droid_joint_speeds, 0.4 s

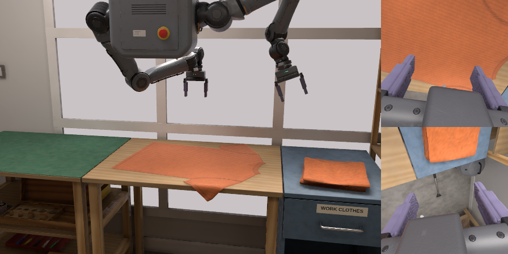R joints -10 118 -28 128 -64 -10 124, 210 -563 1184, -19 -35 -92, 7 -94 34, 94. L joints 28 -12 -47 84 32 -115 17, 456 -80 1134, 0 0 -100, 0 -100 0, 94. Torso joints 752. Base. Camera -1603 -454 1478, 95 19 -24, 19 -98 0

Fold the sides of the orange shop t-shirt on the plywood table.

[-0.06, 0.01, -0.02, 0.04, -0.11, 0.05, -0.01, 0.00, 0.00, 0.00, 0.00, 0.00, 0.00, 0.00, 0.00, 0.00, 0.000, 0.000, 0.000, 0.000]
